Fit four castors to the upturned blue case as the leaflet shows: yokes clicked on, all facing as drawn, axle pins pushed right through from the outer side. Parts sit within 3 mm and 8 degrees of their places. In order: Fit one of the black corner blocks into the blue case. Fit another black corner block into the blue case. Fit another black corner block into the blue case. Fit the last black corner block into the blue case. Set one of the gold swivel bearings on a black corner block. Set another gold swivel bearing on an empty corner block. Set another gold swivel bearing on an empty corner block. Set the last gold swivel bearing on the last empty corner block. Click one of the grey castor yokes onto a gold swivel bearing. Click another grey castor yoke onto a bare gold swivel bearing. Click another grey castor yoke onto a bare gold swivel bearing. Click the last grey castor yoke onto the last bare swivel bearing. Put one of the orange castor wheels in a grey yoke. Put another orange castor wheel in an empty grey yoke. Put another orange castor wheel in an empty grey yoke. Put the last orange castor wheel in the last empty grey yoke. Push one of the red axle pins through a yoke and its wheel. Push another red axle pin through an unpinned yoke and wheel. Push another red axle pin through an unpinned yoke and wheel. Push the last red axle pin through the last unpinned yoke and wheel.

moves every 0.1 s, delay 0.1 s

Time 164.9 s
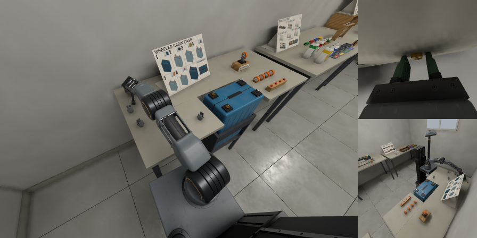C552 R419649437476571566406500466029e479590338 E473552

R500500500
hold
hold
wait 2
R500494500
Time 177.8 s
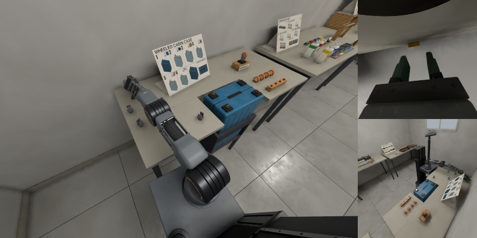C552 R415644452469547583406500466040e478606342 E473552

R500509500
R500505500
R500502500
hold
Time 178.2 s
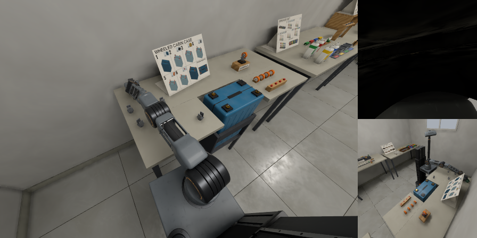C552 R415648452470547583406500466022e478609342 E473552

hold
R500494500
R500485500
R501471499
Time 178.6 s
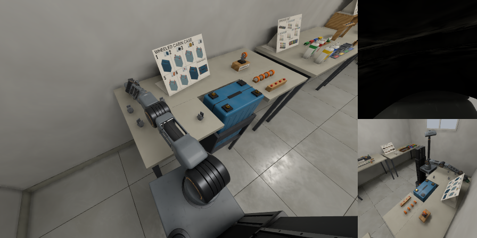C552 R415648452470547583406500466022e478608342 E473552

R503461498
R507455497500501500500
R512455495500502500500
R521458491500504500500
